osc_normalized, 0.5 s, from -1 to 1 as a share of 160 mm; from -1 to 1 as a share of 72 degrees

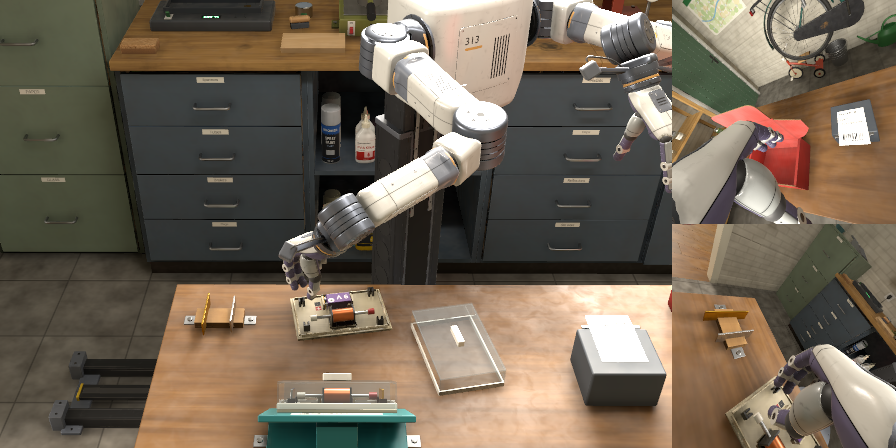R 366 -584 87, 0 0 -100, -100 -10 0, 23, tips 15 27 124, 24 66 126, 6 64 125, -10 40 66, -22 39 59. L 622 -57 303, 0 0 -100, -100 0 0, 96, tips 15 12 123, 21 -106 124, 4 -106 125, -13 -107 122, -28 -104 102. Base. Camera 1360 -1112 1009, -70 42 -57, 51 86 0

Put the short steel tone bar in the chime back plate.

[-0.306, -0.471, -0.006, 0.000, -0.001, 0.427, 1.00, 0.005, 0.065, -0.021, -0.008, -0.030, -0.008, -0.005, -0.035, -0.012, 0.000, 0.000, -0.007, 0.003, 0.000, -0.006, 0.000, 0.000, 0.000, 0.000, 0.000, 0.000, -1.00, 0.000, 0.000, 0.000, 0.000, 0.000, 0.000, 0.000, 0.000, 0.000, 0.000, 0.000, 0.000, 0.000, 0.000, 0.000, 0.000, 0.000, 0.000]
